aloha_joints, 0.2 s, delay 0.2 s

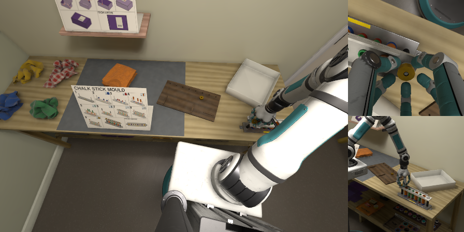R joints 29 33 121 0 26 -94, 442 -210 115, 0 0 -100, 41 91 0, 38, tips 0 -27 146, 26 -8 147, 16 22 147, -15 21 147, -25 -8 146. Torso joints 770. Base. Head 12 64. Camera 3 198 895, 43 9 -90, 21 -98 0
[0.504, 0.569, 2.117, 0.000, 0.457, -1.648, 0.24, 0.000, -0.027, 0.146, 0.026, -0.008, 0.147, 0.016, 0.022, 0.147, -0.015, 0.021, 0.147, -0.025, -0.008, 0.146, 0.770, 0.000, 0.000, 0.000, 0.208, 1.118]

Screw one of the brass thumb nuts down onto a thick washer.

[0.506, 0.573, 2.120, 0.009, 0.446, -2.520, 0.22, 0.000, -0.026, 0.146, 0.024, -0.007, 0.147, 0.014, 0.020, 0.147, -0.014, 0.019, 0.147, -0.024, -0.008, 0.146, 0.770, 0.000, 0.000, 0.000, 0.207, 1.118]
